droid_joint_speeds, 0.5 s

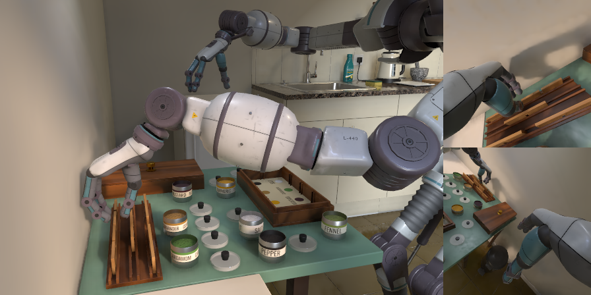R joints 83 81 -49 115 80 -62 14, 659 -417 1053, 1 0 -100, 94 34 1, 119, tips 21 -14 152, 30 130 154, 6 130 155. L joints 81 15 -40 64 23 -68 29, 990 111 853, 4 0 -100, -100 -1 -4, 18, tips 21 -39 153, 33 -77 155, 9 -77 155. Torso joints 443. Base. Camera 940 857 1196, -23 -93 -28, -97 25 -1

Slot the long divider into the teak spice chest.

[0.00, 0.00, 0.00, 0.00, 0.00, 0.00, 0.00, 0.00, 0.000, 0.000, 0.000, 0.000, 0.000, 0.000, 0.000, 0.000, 0.000, 0.01, -0.04, 0.00, -0.17, 0.02, 0.07, -0.08, 0.90, 0.000, -0.008, 0.000, 0.000, 0.007, 0.000, 0.000, 0.008, 0.001, 0.000, 0.000, 0.000, 0.000]
